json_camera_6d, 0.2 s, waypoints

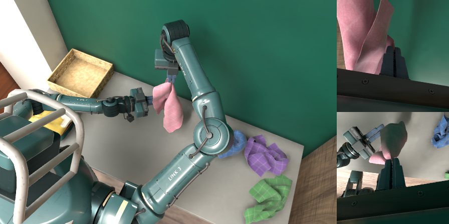R 11 -113 930, -4 48 87, 100 4 3, 2. L -26 -55 1126, 94 -18 30, -30 -84 45, 2. Base. Camera 1911, 5 -48 -88
{"right": {"position": [0.011, -0.113, 0.930], "rotation": [0.023, -0.874, 0.486, 0.999, 0.040, 0.026], "gripper": 0.002}, "left": {"position": [-0.026, -0.055, 1.126], "rotation": [-0.170, 0.512, 0.842, -0.300, -0.841, 0.450], "gripper": 0.002}, "base": [0.000, 0.000, 0.000]}

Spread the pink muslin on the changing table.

{"right": {"position": [0.011, -0.114, 0.929], "rotation": [0.023, -0.874, 0.485, 0.999, 0.041, 0.025], "gripper": 0.000}, "left": {"position": [-0.026, -0.055, 1.126], "rotation": [-0.169, 0.511, 0.843, -0.301, -0.841, 0.450], "gripper": 0.000}, "base": [0.000, 0.000, 0.000]}
